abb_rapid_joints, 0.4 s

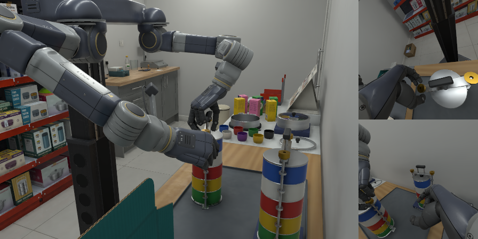R joints 79 95 -125 94 0 35 125, 447 -260 288, -8 71 -70, 98 20 9, 24, tips 15 19 125, 15 74 125, 6 43 74, -10 40 66, -21 39 59. L joints 4 83 -90 71 114 -83 -83, 396 -69 290, 9 6 -99, 84 54 11, 30, tips 15 -25 124, 24 -69 125, 6 -70 125, -10 -41 65, -21 -39 59. Torso joints 781. Base. Camera 660 -882 575, -38 88 -29, 92 39 -2
T_ROB_R: MoveAbsJ [79.4,94.9,-125.4,93.8,0.0,34.7,125.4], vmax, fine, tool0;
T_ROB_R: g_MoveTo 24.2;
T_ROB_R: Set_thumb [15.1,19.4,124.8];
T_ROB_R: Set_index [15.1,74.2,125.5];
T_ROB_R: Set_middle [6.5,43.1,74.1];
T_ROB_R: Set_ring [-9.8,40.2,65.8];
T_ROB_R: Set_little [-21.0,39.0,59.3];
T_ROB_L: MoveAbsJ [4.4,83.4,-89.7,71.0,113.9,-83.5,-82.9], vmax, fine, tool0;
T_ROB_L: g_MoveTo 29.6;
T_ROB_L: Set_thumb [14.9,-24.6,124.3];
T_ROB_L: Set_index [24.2,-69.0,125.4];
T_ROB_L: Set_middle [6.2,-69.6,125.3];
T_ROB_L: Set_ring [-10.1,-41.0,64.7];
T_ROB_L: Set_little [-21.3,-38.9,59.2];
Set_torso [781.1];
Set_base [0.0,0.0,0.0];

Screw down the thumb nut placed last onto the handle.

T_ROB_R: MoveAbsJ [79.4,94.4,-125.6,93.3,-0.1,34.8,125.1], vmax, fine, tool0;
T_ROB_R: g_MoveTo 24.1;
T_ROB_R: Set_thumb [15.0,19.8,124.4];
T_ROB_R: Set_index [15.3,73.6,125.5];
T_ROB_R: Set_middle [6.5,43.4,73.9];
T_ROB_R: Set_ring [-9.9,40.2,65.7];
T_ROB_R: Set_little [-20.9,39.0,58.7];
T_ROB_L: MoveAbsJ [14.8,87.0,-94.5,88.7,103.3,-59.1,-33.8], vmax, fine, tool0;
T_ROB_L: g_MoveTo 29.3;
T_ROB_L: Set_thumb [14.7,-24.5,124.3];
T_ROB_L: Set_index [24.2,-69.1,125.4];
T_ROB_L: Set_middle [6.1,-68.7,125.5];
T_ROB_L: Set_ring [-10.1,-39.9,65.9];
T_ROB_L: Set_little [-21.5,-39.5,58.6];
Set_torso [784.1];
Set_base [0.1,0.0,0.0];
